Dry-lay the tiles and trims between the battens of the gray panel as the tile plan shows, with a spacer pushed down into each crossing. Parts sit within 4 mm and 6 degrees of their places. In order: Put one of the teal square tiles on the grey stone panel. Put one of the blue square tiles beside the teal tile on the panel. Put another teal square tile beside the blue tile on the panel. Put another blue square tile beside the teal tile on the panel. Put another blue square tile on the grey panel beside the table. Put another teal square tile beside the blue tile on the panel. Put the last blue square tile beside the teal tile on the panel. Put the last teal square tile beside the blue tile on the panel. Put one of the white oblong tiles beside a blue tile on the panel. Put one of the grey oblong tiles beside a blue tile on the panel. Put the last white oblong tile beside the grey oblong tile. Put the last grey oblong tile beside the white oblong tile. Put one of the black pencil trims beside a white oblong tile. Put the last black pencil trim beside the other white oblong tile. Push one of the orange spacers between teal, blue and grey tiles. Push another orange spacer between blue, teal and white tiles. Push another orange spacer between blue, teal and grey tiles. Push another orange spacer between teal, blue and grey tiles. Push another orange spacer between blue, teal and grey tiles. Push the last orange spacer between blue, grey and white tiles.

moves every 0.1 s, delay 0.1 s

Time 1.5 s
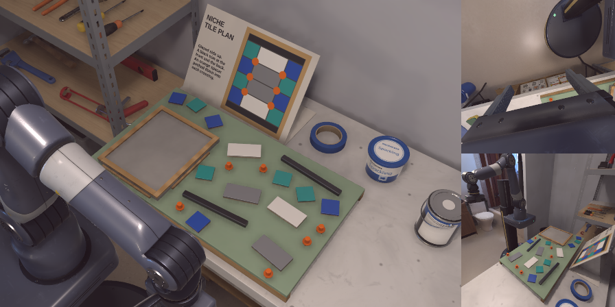C550 R482721329500600500420500560110e417634378

B496473500
B497484500
hold
hold
hold
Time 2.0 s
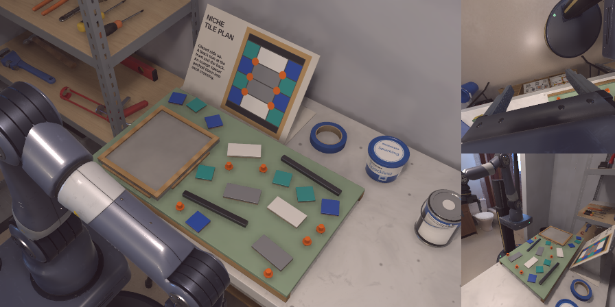C550 R488721321500600500420500560110e426634369

hold
hold
hold
R504500514500499500460
R509500529501498500460
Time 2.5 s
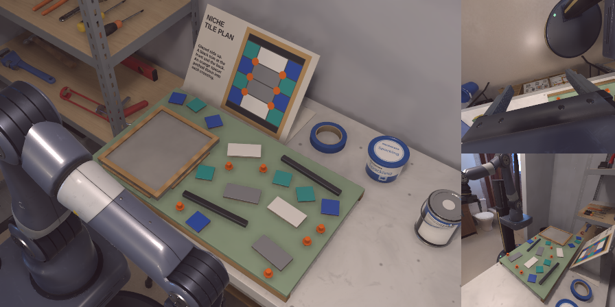C550 R489721322500600500420500560109e426634369

R514501541501498500460
R517501547500498500464
R518502551500497500500
R517504553500497500500
R517505552500497500500
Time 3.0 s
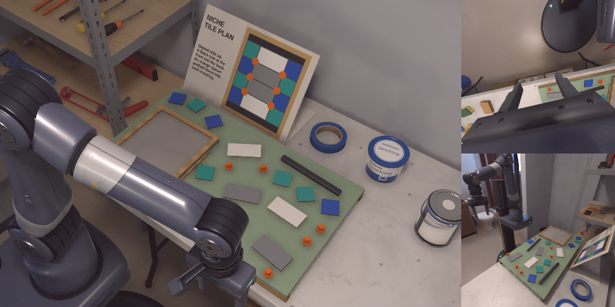C550 R497722346500600500417500556064e425633375

R518506552501497500500
R518508551501497500500
R518509552501497500500
R518510552501497500500
R517511552500497499500
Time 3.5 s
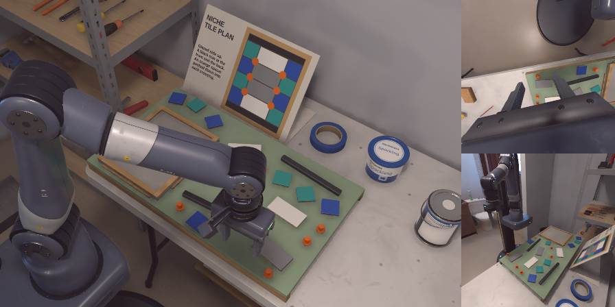C550 R507726375499600500414499551060e430634380

R517512551500497499500
R517513551501497500500
R518515550501497500500
R517517549501497500500
R517518549501497500500
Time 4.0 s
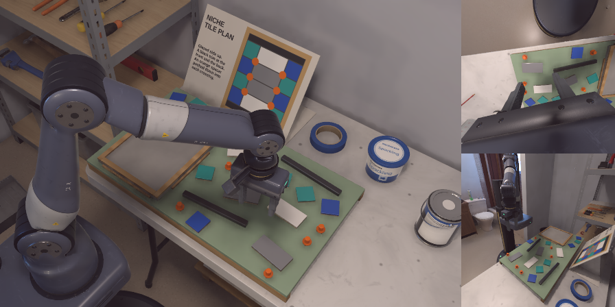C550 R516734402499600500411500546060e441638388

R517520549501497499500
R516522548501497499500
R515524547500497500500
R515526546500497500500
R515528545501497499500
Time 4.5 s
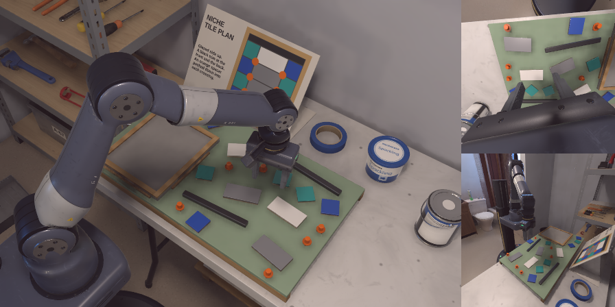C550 R525746429499600500409499541060e455647401

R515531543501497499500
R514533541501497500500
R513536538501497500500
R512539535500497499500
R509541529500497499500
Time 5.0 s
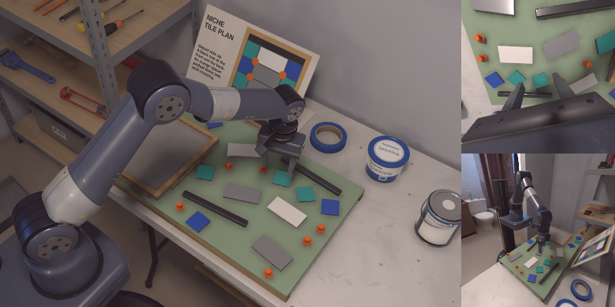C550 R533764452499600500407499536060e468663416

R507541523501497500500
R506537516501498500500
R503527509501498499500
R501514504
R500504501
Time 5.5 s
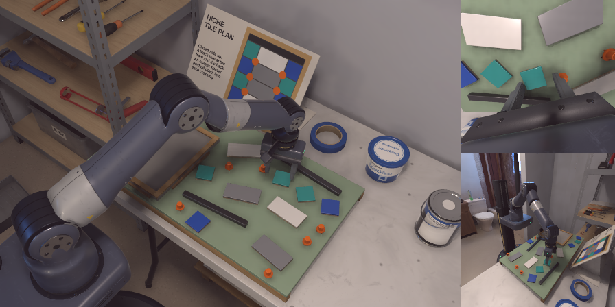C550 R537783462500600500405499532060e476679425

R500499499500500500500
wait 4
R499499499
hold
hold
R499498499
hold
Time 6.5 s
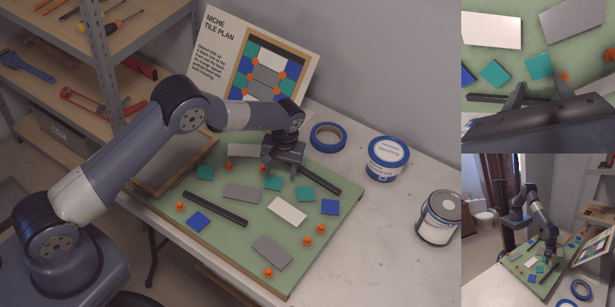C550 R537783462500600500405500532060e476680425

hold
R491499490500497500500
R484500482500494499500
R488504486
R495509495
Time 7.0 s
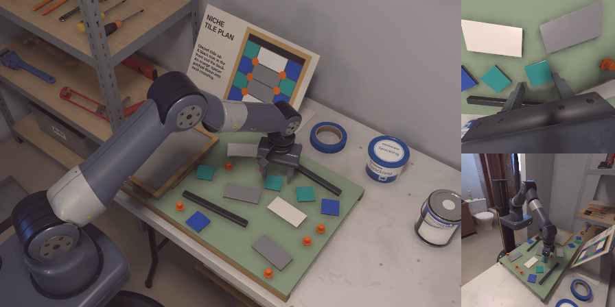C550 R533783458500600500404500527060e474676423

R499509500
R500505500
hold
R499500499
R499499500500499500482
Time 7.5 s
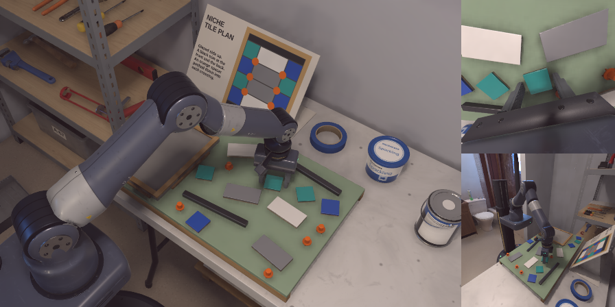C550 R532787457500600500404500527060e475677423

hold
hold
hold
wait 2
R500490499500501500490
R498480499
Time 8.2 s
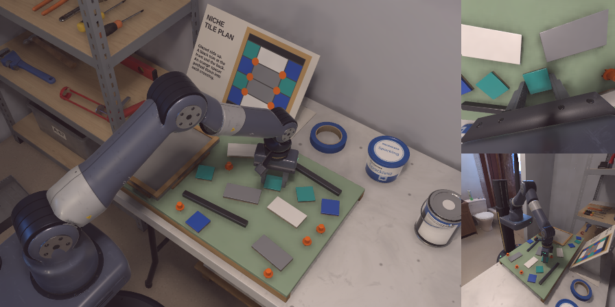C550 R532787457500600500403500526047e475677424

R488475499500502500500
R475476501500503500500
R462479502500505500500
R453483502500507500500
R449487502500507500500
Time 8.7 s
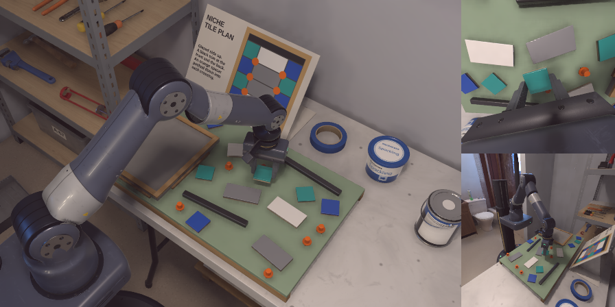C550 R522776458501600500405501531047e467665422

R447491501500507501500
R446494501500507501500
R447496502500507501500
R446498502500507501500
R446501502500507500500
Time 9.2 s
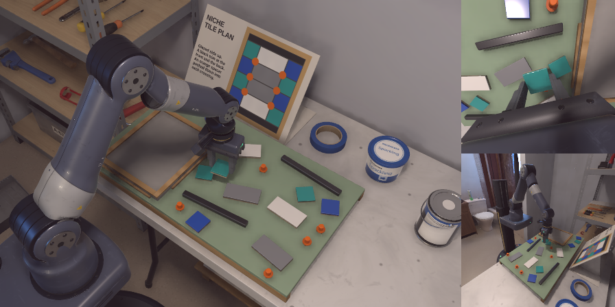C550 R494771459501600500410500544047e450652421

R447503502500507500500
R447505501500507501500
R450507501501507501500
R456510501501507500500
R465513501500506500500
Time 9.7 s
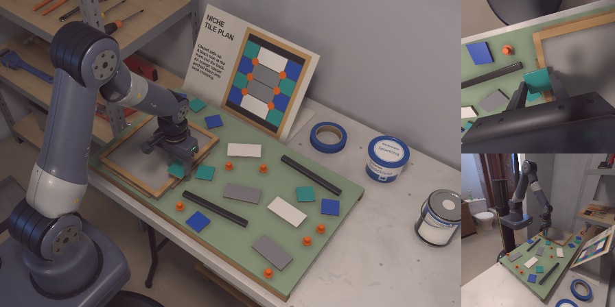C550 R464774460501600500417500556047e436646422

R476515501500504501500
R488509500500502501500
hold
hold
R500500499
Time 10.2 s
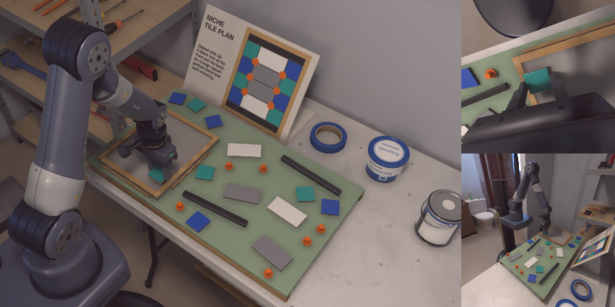C550 R453779461500600500421500561047e433647426

R500500500
R501501502
R501502503
R500505502
R500507500
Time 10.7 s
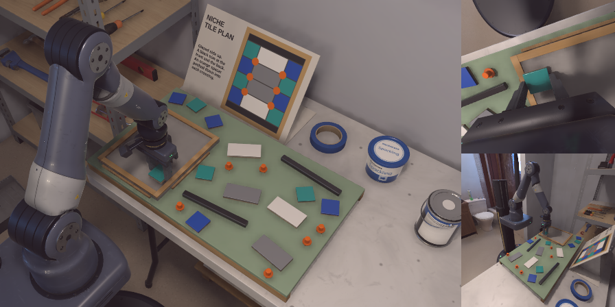C550 R453780462500600500421500561047e433648427

R501508499
R501507499500500500510
R501504499500500500506
R500500499
R500492500
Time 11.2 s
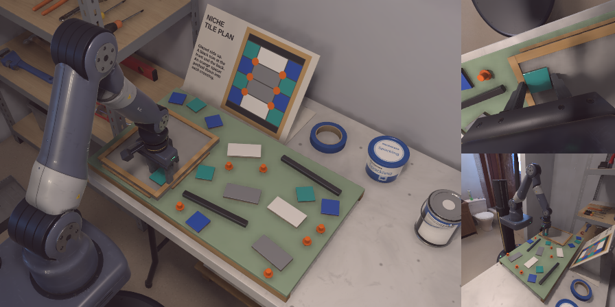C550 R454784462500600500421500561053e435650430

R501484498501500500507
R507477490501501500500
R515475479500502500500
R524480468
R530487460500502500500
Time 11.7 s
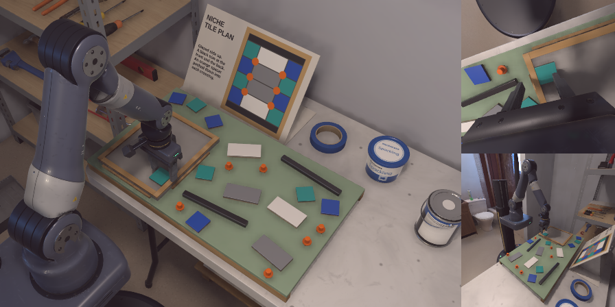C550 R458774456500600501422500562060e433644421

R533494455500503500500
R534501455499503500500
R531509457499502500500
R529515461499502499500
R521519472499502499500
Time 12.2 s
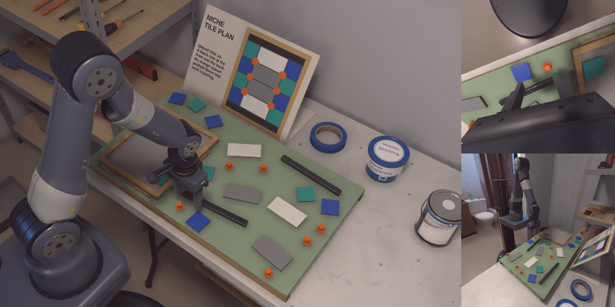C550 R476774432500600501425499566060e441642409

R513520482
R506513491
R502504497
hold
hold
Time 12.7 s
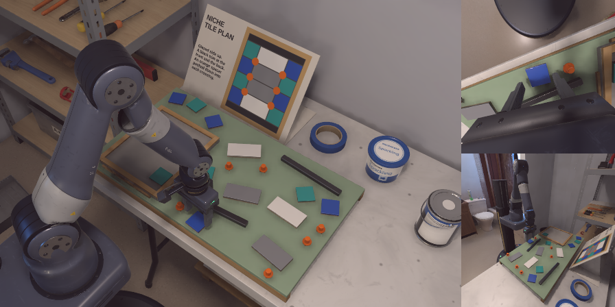C550 R481781426500600500426500567060e450646408

hold
hold
R500500500
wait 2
R499509500
R499518499
R499517499
R500511499
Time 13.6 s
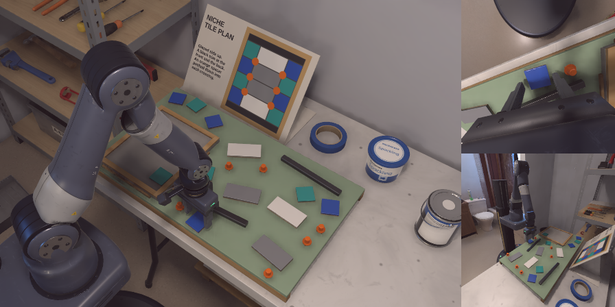C550 R481785426500600500426500567060e453649410

hold
R500501500
R499500500500500500478
hold
hold
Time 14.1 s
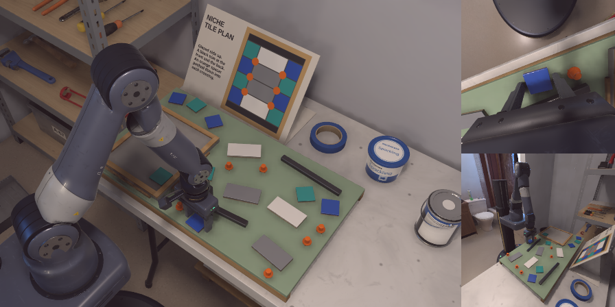C550 R481788426501600500426500567056e455650411

hold
hold
hold
R500489499
R499479501
R496474508
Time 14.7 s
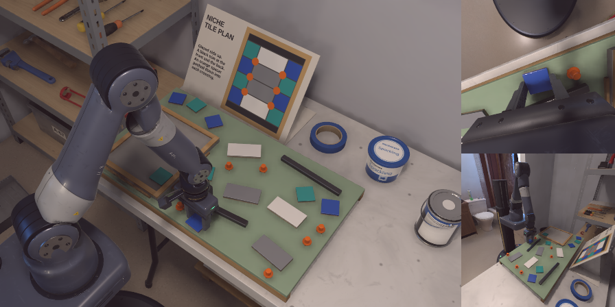C550 R480786426500600500426500567047e454649411

R493474518500499500500
R489477529
R484483539501498500500
R481489544
R481494545500498500500
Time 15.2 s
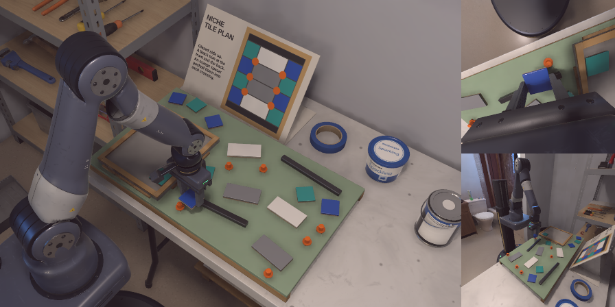C550 R475774438501600500424501566047e442643411

R481499546500498501500
R481504546501498501500
R482509542501498500500
R484513537501498500500
R488516527
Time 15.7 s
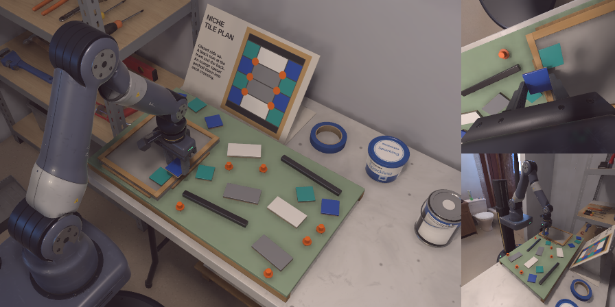C550 R465774463501600500422501563047e437647424

R493516517501499500500
R497510508
hold
hold
hold
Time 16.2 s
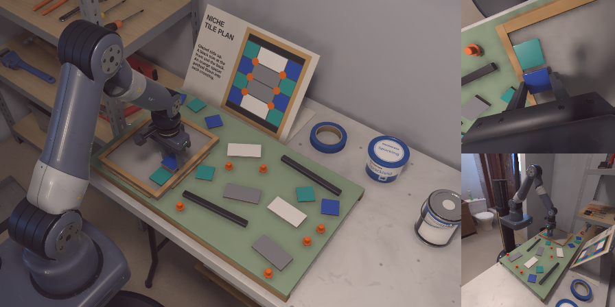C550 R461780472501600501421500561047e437652432

hold
R499503499
R499506500
R500507500
R501506499500500500510
R500504499500500500506
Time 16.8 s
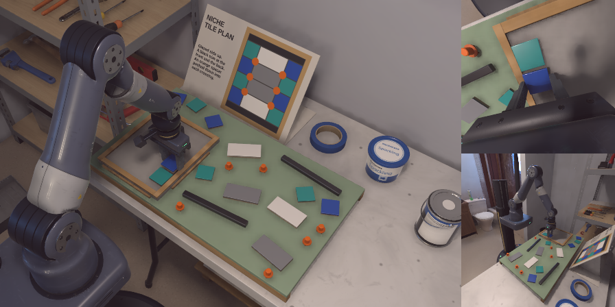C550 R461783472501600501421500561047e438653433

R500501499
hold
hold
hold
R500498499
